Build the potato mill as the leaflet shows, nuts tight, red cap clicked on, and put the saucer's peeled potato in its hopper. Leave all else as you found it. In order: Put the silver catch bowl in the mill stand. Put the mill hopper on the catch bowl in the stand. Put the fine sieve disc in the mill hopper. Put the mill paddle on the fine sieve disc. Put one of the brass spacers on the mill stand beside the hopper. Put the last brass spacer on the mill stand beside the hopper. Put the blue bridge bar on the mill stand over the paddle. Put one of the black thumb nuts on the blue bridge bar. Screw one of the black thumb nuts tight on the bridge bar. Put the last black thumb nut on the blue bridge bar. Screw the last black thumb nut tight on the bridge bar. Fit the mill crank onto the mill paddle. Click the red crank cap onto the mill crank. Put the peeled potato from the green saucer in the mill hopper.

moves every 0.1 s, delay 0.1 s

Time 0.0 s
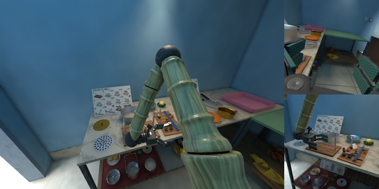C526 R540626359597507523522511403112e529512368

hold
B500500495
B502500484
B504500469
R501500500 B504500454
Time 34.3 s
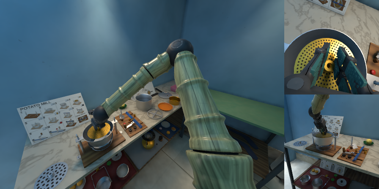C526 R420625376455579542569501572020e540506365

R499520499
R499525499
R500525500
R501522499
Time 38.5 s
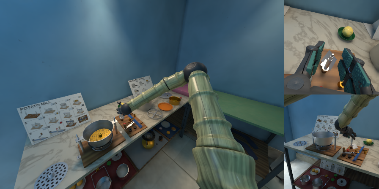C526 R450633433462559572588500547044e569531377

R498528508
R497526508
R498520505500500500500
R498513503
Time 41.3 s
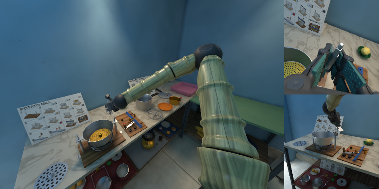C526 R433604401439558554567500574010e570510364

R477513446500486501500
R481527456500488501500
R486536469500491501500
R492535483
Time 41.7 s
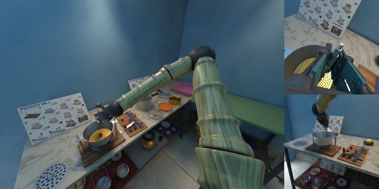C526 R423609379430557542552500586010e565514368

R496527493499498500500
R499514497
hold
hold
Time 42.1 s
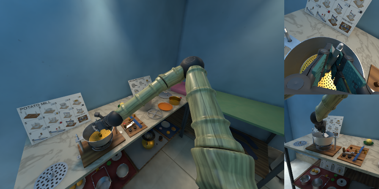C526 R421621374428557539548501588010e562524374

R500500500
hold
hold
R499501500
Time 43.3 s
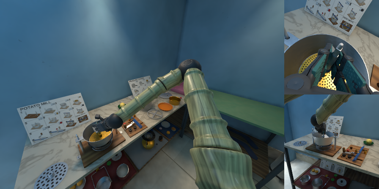C526 R420625375427557539548502588010e560527376

R500506499
R500506500
R499505500
R500504500
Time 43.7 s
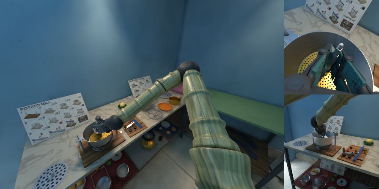C526 R420628375427557539548502588010e560530378

R500505499
R500505499
R499503500
R500500500
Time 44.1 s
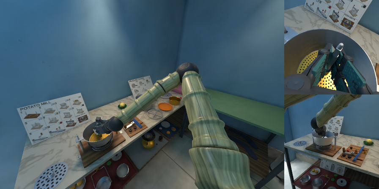C526 R420630374427557539548502588010e559532379

hold
R499500499
R499500500500500500520
R500500500
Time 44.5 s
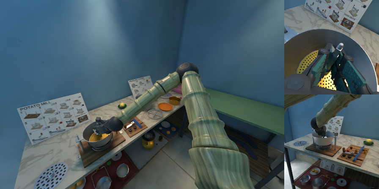C526 R420630374427557539548501588011e559532379

hold
R500500499
R500497499
R504485498
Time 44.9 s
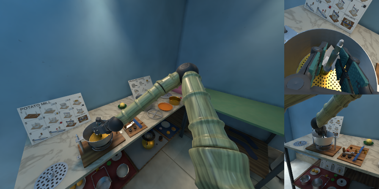C526 R420630374427557539548502588031e559532379

R509470496
R514455492
R518446492
R523446501500499500500e535455463
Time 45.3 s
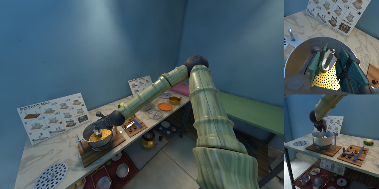C526 R425615372427557539548502588031e566523373

R527453511500498500500e542466464
R531466528500497499500e548486473
R534481543500496499500
R534497552500496499500
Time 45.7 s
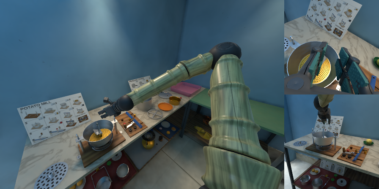C526 R438597381426557536544501590031e585509360

R533508553500496499500
R531519552500496499500
R529529549500497500500
R527538545500497500500
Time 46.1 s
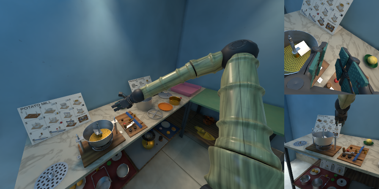C526 R452602403424557531538501592031e594507354

R525545541500496499500
R522547537501496499500
R521548535501497499500
R521548535500497499500
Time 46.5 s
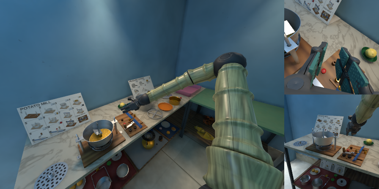C526 R463622421422557526532501595031e596519361

R519545533
R515535526500499500500
R510524517
R505511508
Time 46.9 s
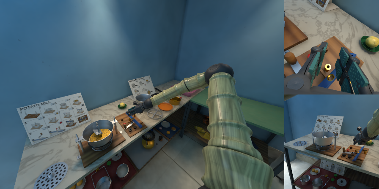C527 R470640434422558523529501596031e594531368

hold
hold
R499499499
R499501500
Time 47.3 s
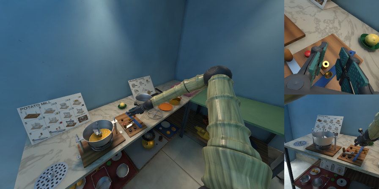C526 R471642435422558524530501596031e595534369

R496510500
R493520499
R492526500
R492526501
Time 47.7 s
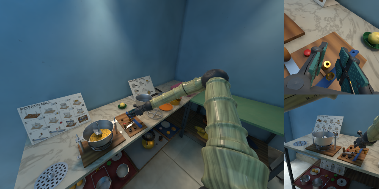C526 R469648435422558524530501596031e594539371

R493521501
R496514500
R498506499
hold
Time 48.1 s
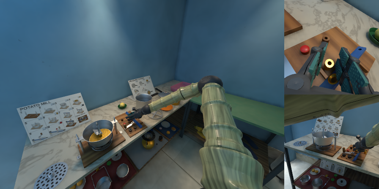C526 R467656436422558524530501595031e593548375

R498499499
hold
R499500500
hold
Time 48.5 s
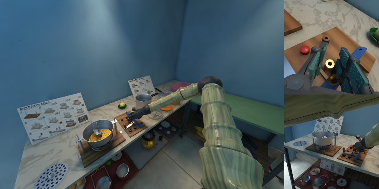C526 R467656436422558524530501595031e594549375

R500499499500499500470
hold
R500499500
hold
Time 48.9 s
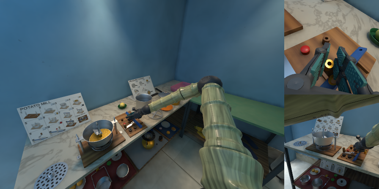C526 R467656436422558523529501596019e593548375

hold
hold
R500495499
R500484499
R497469497
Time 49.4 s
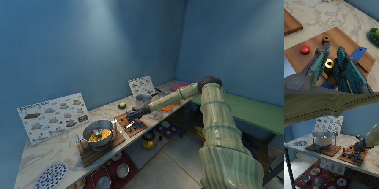C526 R467656436422558523529501596018e593548375

R492454491500501500500
R486447484500502499500
R480449476500503499500
R473454470500503500500
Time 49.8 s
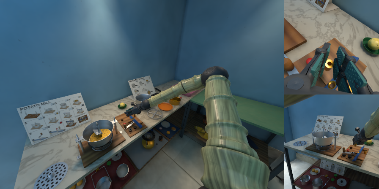C526 R464638432422558524531501595018e592533370

R469460466500503500500
R467463463500504500500
R466463462500504500500
R466464462500504500500e489484495
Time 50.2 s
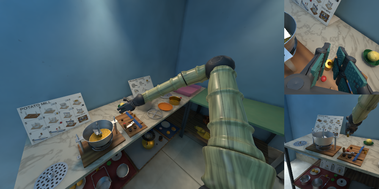C526 R451620418424558529536501593018e589522365

R466467461500504500500e485485497
R464472459500504501500e482489500
R463476458500504501500e477491503
R461481456500504500500e470492505
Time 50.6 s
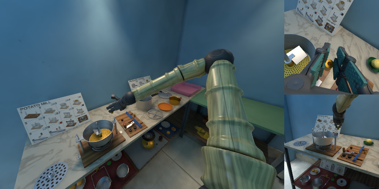C526 R436605401426558534542501591018e583515364

R460487455500504500500e464493506
R460492454500504501500
R460497454500504501500
R459500454500503500500
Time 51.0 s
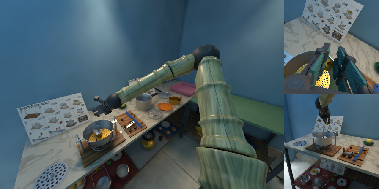C526 R419599381429558539548501588018e567511366

R458502453500503500500
R463505457500503500500
R470509464500502501500e450497497
R478514474500501501500e460503500
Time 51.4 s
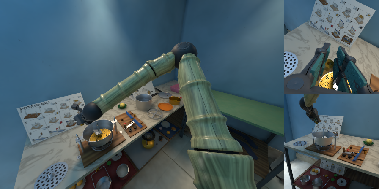C526 R402600362431558543553501585018e543508367

R488518486e475511505
R496517495e487513506
R500509499e495508504
Re499502501
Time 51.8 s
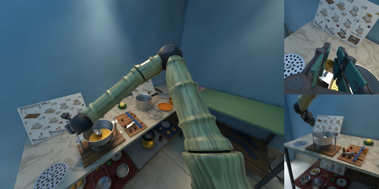C526 R395607354431558544554501584018e530511368

hold
hold
R500500500
R501500500
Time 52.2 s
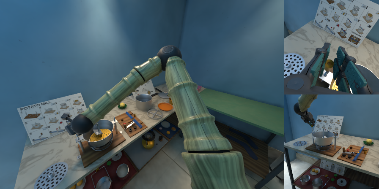C526 R395607354431558544554501584018e530512368

R503500500
R504501500
R505501499
R504502499
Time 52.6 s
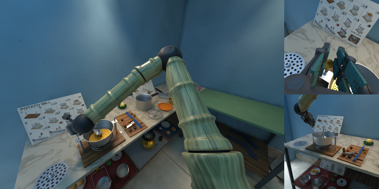C526 R396608354431558543554501584018e531512368

R502503499
R500505500
R500506500
R500505500
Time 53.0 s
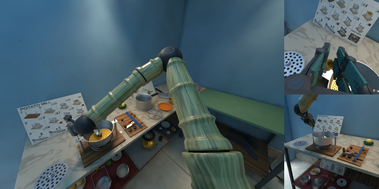C526 R397609354431558543554501584018e531513369

R500505500
R500506500
R500506500
R500505500
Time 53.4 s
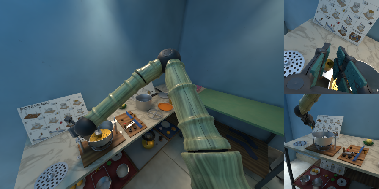C526 R397612354431558543554501584018e530515370

R500507499
R500509499500500499500
R499498501
hold
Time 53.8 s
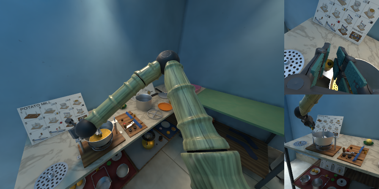C526 R397614354431558544554501584018e529517371

hold
hold
hold
hold
